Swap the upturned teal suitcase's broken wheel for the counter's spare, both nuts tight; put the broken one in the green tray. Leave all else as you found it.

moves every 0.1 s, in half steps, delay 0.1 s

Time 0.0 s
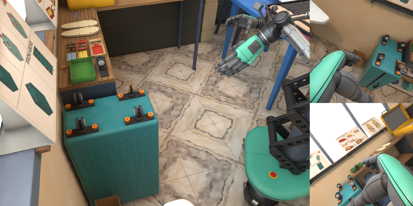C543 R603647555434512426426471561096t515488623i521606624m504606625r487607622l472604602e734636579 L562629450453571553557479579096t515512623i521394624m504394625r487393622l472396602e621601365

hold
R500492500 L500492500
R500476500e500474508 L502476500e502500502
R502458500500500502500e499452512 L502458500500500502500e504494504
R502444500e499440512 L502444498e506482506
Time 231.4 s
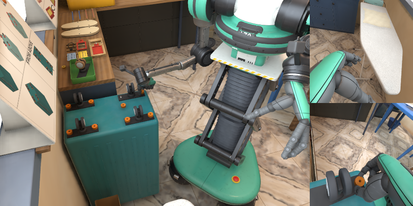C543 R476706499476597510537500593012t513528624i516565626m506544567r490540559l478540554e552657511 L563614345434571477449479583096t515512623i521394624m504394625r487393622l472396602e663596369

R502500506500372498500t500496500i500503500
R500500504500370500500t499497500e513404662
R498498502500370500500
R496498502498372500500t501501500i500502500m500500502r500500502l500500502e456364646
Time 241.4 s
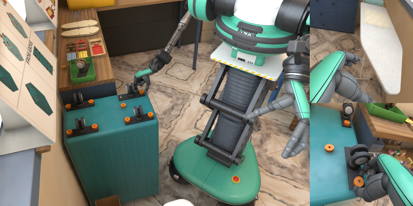C543 R477707499493597475404500527014t515526624i515567625m507543574r490540566l479539560e547619566 L563614346433571477449479584096t515512623i521394624m504394625r487393622l472396602e663596369

Ri500496500
Ri500496500
Ri500496500
Ri500496500
Rt501515497i502487496m500500499r500501499l500500499
Rt503529490i505474488m500500497r500500497l500500497
Rt505539482i508464479
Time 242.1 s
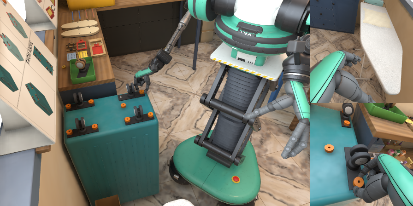C543 R476707499493597475404500528011t515526624i515561626m507543574r490540566l479539559e547619566 L563614346434571477449479584096t515512623i521394624m504394625r487393622l472396602e663596369

Rt504538483m500500497r500500497l501500497
Rt505539483i508464480m500500497r500500497l501501498
R500498500m500500497r500500497l501501498
Rm500500497r500500497l500500498
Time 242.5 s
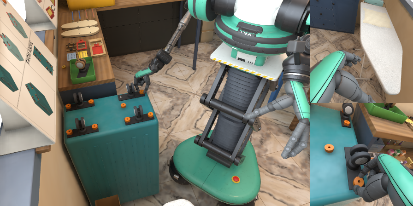C543 R477707499493597475404500528009t515528624i516560625m507544570r490540562l479539556e547619566 L563614346434571477449479584096t515512623i521394624m504394625r487393622l472396602e663596369

Rm500500497r500500497l500500498
hold
Rm500500497r500501498l500501498
R502498498
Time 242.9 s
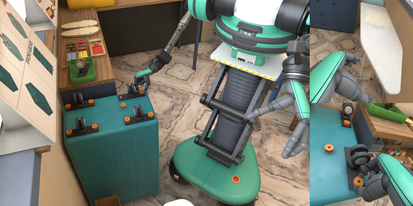C543 R477707499493597475404500528009t515528624i516560625m507544566r491540559l479540553e547619566 L563614346434571477449479583096t515512623i521394624m504394625r487393622l472396602e663596369

Rm500500497
Rm500501498r499501499l500501499
hold
hold
R502498498500506500500r500501499
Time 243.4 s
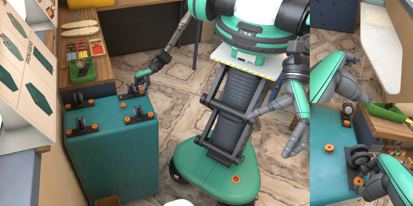C543 R477707499493597475404500528009t515528624i515561625m507545563r490541557l478541551e547619566 L563614346434571477449479584096t515512623i521394624m504394625r487393622l472396602e663596369

R502498498500518500500
R502498498500528500500
R502498498500532500500
R502498500500534500500e521536473
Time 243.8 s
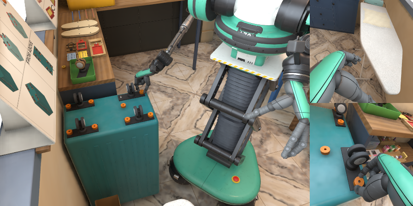C543 R477707499490597476408500540009t513529624i515561625m507545563r490542556l478542551e550623563 L563614346434571477449479583096t515512623i521394624m504394625r487393622l472396602e663596369

R502498500500534500500
R502498498500532500500
R502498498500532500500
R502498498500532500500
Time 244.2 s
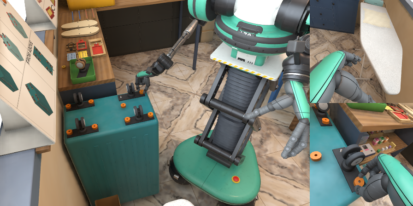C543 R477707499485597479420500560009t512529624i515561625m507545563r490542556l478542551e554630558 L563614346434571477449479583096t515512623i521394624m504394625r487393622l472396602e663596369

R502498498502532500500e511534466
R502498498502534500500
R502498498500534500500
R502500498500532500500t510537482r500501499e501530468
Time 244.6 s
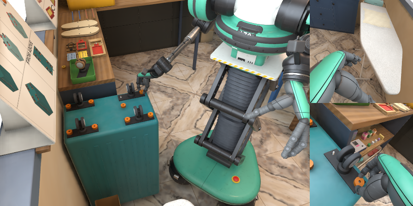C543 R477707499481597483436500577009t511529624i516561625m507545563r490542556l478542551e557637551 L563614346434571477449479584096t515512623i521394624m504394625r487393622l472396602e663596369

R502498498500532500500e483522479
R502498500500532500500e479520481
R502498500500534500500t512536483i507464480e481522477
R502498498502534500500e477522477
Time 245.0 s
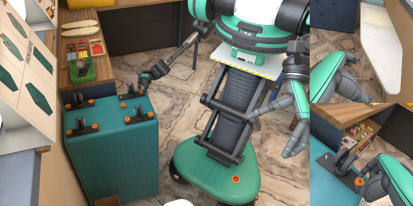C543 R477707499477597487454501589008t509530623i516561625m507545563r490543556l478542551e555642545 L563614346434571477449479583096t515512623i521394624m504394625r487393622l472396602e663596369

R502498498502534500500e477520475
R500498500500532500500t515536484
R502498500500532500500e489522468
R502498500500534500500t517536483e479518475
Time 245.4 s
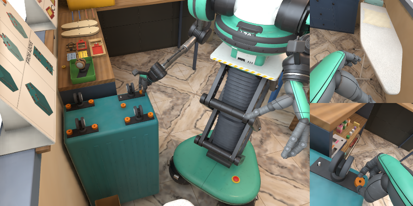C543 R477707499475597493475500597007t508530623i517561625m507545563r490543556l478542551e552647540 L563614346434571477449479584096t515512623i521394624m504394625r487393622l472396602e663596369

R500498498500534500500
R500498498500534500500t518536483i506464480e485518469
R502498498500534500500
R502498500502534500500t520536483
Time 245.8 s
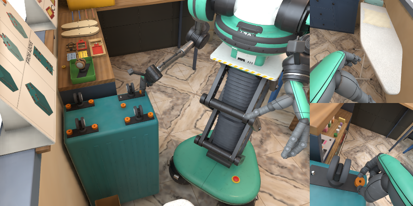C543 R477707499474597499498500600007t507531622i517561625m507545563r490543556l478542551e549650534 L563614346434571477449479583096t515512623i521394624m504394625r487393622l472396602e663596369

R502498498500534500500
R500498498500534500500t521536482
R500498498500534500500
R500498498500534500500t524536482e502516446
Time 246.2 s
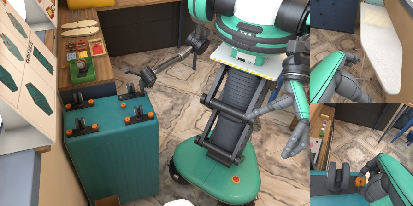C543 R477707499475597505520500598006t505531622i517561625m507545563r490543556l478542551e548654527 L563614346434571477449479584096t515512623i521394624m504394625r487393622l472396602e663596369

R502498498500534500500e517518425
R502498498500530500500e523516421
R504498498502522500500e515512437
R504498498502516500500e508506456
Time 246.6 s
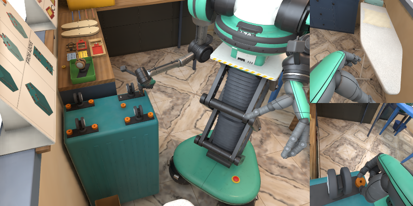C543 R476707499476597510539501592005t502533621i518560625m507545563r490543556l478542551e550657514 L563614346434571477449479583096t515512623i521394624m504394625r487393622l472396602e663596369

R504498498500514500500
R504498498500514500500e503502466
R502498500500500500500e500500500
hold
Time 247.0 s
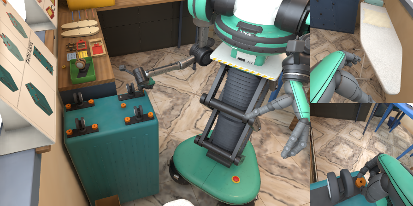C543 R476707499477597512546500589004t500533621i519560625m507545563r490543556l478542551e551658508 L563614346434571477449480584096t515512623i521394624m504394625r487393622l472396602e663596369

hold
hold
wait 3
R502498498500508500500
R502498498500514500500e499502474
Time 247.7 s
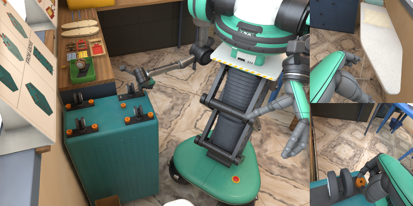C543 R476707499476597511542501591004t501533621i518559625m507545563r490543556l478542551e551658509 L563614346434571477449479583096t515512623i521394624m504394625r487393622l472396602e663596369

R502498498500518500500e500504464
R502498498500516500500e500502462
R502498498502512500500
R502498500500496500500e501498512
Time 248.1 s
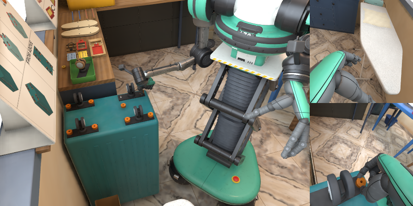C543 R476707499477597512550501587003t499534620i519559625m507545563r490543556l478542551e551658504 L563614346434571477449479583096t515512623i521394624m504394625r487393622l472396602e663596369

hold
hold
hold
hold
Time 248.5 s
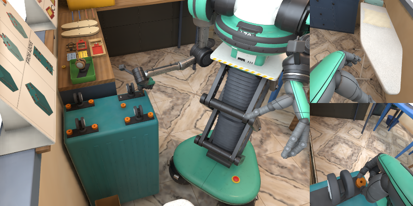C543 R476707499477597511547501588003t499534620i518559625m507545563r490543556l478542551e551658506 L563614346434571477449479584096t515512623i521394624m504394625r487393622l472396602e663596369

R500498498500506500500
R500498498500510500500e497502480
R502498498500512500500e499502474
R502498498500510500500
R502498498500508500500
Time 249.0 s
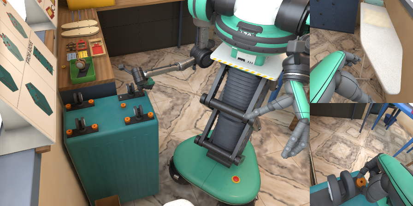C543 R476707499477597512551501586003t499534620i519559625m507545563r490543556l478542551e551658504 L563614346434571477449479583096t515512623i521394624m504394625r487393622l472396602e663596369

R500498500500498500500
hold
hold
hold
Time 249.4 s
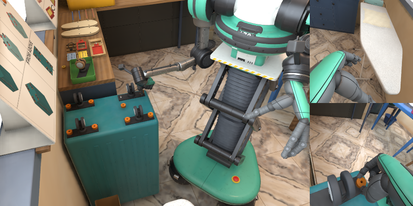C543 R476707499477597512550501587003t499534620i518558625m507545563r490543556l478542551e552658504 L563614346434571477449479584096t515512623i521394624m504394625r487393622l472396602e663596369

hold
Rt521523493i502475488
Rt506505500i500494498
Rt500499500i500501500
Rt501498500i500502500
R502500498t502498500i500502500
Rt502497500i500502499
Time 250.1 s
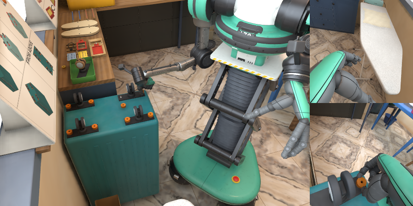C543 R476707499477597512551501586005t496532620i519561626m507545563r490543556l478542551e551658503 L563614346434571477449479584096t515512623i521394624m504394625r487393622l472396602e663596369

Rt506493502i499506500m500499503r500499502l500499502
Rt513489504i498511500m500499506r500498506l500499504
Rt514492504i498511500r500498506l500499503
Rt510497503i497505500m499500506r500497504l501499505
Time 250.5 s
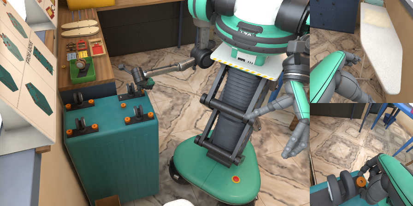C543 R476707499477597512551501586015t503525622i518567625m507544566r490542558l478541553e551658503 L563614346434571477449479583096t515512623i521394624m504394625r487393622l472396602e663596369

R500496502t505500501i498500500m499500505r500500504
R500488502500494500500t503501500m500500505l501499504
R502478500502484500500m500500502r500501503l500500502
R504466496502470500500m500500501e514496537
